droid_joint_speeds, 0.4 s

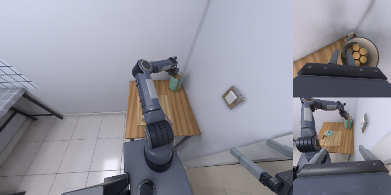R joints -38 1 -1 110 34 52 109, 297 75 463, 0 81 -59, 100 2 2, 110. L joints -84 -50 -115 70 107 -42 23, 357 780 153, 35 41 -84, 77 -63 1, 24. Torso joints 569. Base. Head 80 53. Camera -16 75 774, 10 60 -80, 99 -17 0

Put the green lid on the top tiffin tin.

[0.00, 0.00, 0.00, 0.00, 0.00, 0.00, 0.00, 0.00, 0.02, 0.04, 0.05, 0.00, 0.04, -0.05, -0.03, 0.78, 0.000, 0.000, 0.000, 0.000, 0.00, 0.00]
